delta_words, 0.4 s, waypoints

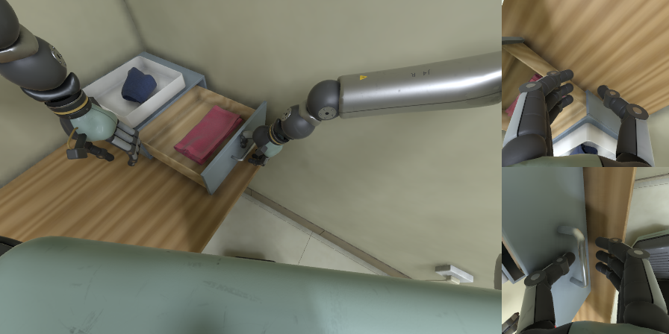R -2 517 386, -47 84 28, 71 55 -44, 32, tips 0 -25 145, 23 24 146, 0 24 147, -23 23 147. L -325 398 283, 0 100 0, -99 0 -14, 37, tips 0 28 145, 23 -27 147, 0 -27 147, -23 -27 147. Base. Camera 585, 0 85 53, 100 0 0

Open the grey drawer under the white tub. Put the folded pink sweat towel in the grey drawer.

R left 1 away 1 close 12t500506500i500494500m500493500r500493500 L right 0 open 1t500500500i500499500m500500500r500500500 B500500500
